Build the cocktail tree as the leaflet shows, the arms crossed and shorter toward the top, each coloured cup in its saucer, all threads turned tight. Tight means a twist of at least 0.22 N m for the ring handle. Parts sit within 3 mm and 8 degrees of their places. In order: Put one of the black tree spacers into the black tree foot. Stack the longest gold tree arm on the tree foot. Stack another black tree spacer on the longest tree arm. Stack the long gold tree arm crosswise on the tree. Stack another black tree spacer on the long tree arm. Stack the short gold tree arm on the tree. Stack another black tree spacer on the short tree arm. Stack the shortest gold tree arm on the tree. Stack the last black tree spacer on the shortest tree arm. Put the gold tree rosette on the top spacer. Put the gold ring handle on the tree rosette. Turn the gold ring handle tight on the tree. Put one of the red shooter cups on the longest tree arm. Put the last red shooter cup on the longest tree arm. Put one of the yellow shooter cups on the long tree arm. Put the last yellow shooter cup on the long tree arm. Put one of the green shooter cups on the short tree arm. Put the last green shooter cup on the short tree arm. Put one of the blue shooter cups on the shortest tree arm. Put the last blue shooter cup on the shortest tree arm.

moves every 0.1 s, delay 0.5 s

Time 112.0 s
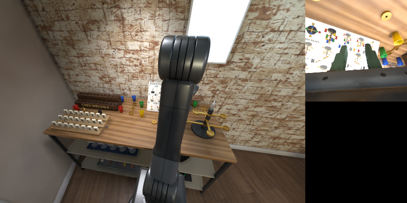C535 R538625410483589543407500463034e518517317 E509536

R453516522498508500500
R454516523498508500500
R454516522498508500500
R453516522498509500500
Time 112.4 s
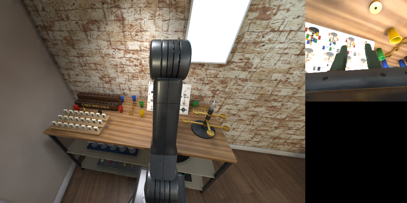C535 R518632420488591539404500471034e510520326 E509536

R453515522498509500500
R454516522498509500500
R454517522499508500500
R454519522499508500500
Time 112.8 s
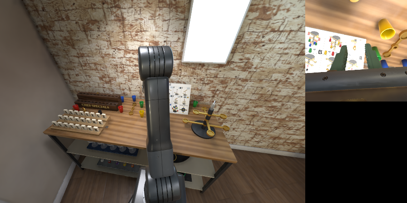C535 R497639430493593537402500482034e500526337 E509536

R455520522498508500500
R457523521498507501500
R459526520499505501500
R464527517499504501500
